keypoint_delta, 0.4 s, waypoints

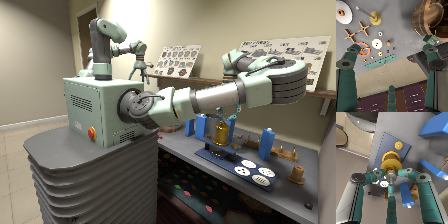R 264 206 655, 1 100 0, 79 0 61, 32, tips 0 -24 146, 21 12 147, -21 12 146. L -200 118 1158, 0 100 0, 80 0 -60, 142, tips 0 82 147, 71 -41 147, -71 -41 147. Base. Camera 1213, 1 28 96, 100 -4 0

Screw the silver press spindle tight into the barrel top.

R500500500510500508490500492t500504500i494496500m506497500 L500500500 B500500500
